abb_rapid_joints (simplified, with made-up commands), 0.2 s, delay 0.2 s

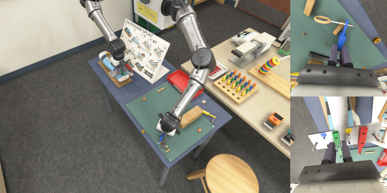R joints 100 -12 -120 84 -76 60 3, 431 152 142, 0 0 -100, -100 7 0, 20. L joints 73 66 -108 59 112 -62 12, 473 611 28, -4 -16 -99, 44 -89 12, 11. Torso joints 358. Base. Camera 817 871 927, -38 -46 -80, -77 64 -1
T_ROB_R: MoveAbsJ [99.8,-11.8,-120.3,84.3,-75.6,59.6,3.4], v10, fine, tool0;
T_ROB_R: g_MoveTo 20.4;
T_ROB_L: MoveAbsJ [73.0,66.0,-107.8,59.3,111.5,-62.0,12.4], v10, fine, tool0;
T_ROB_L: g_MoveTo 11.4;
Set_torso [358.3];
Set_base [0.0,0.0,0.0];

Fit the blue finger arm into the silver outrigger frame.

T_ROB_R: MoveAbsJ [100.2,-10.0,-116.7,81.9,-69.1,63.6,4.6], v80, fine, tool0;
T_ROB_R: g_MoveTo 26.4;
T_ROB_L: MoveAbsJ [79.1,72.8,-105.1,72.7,108.2,-66.4,19.7], v300, fine, tool0;
T_ROB_L: g_MoveTo 0.4;
Set_base [-0.2,0.0,0.0];
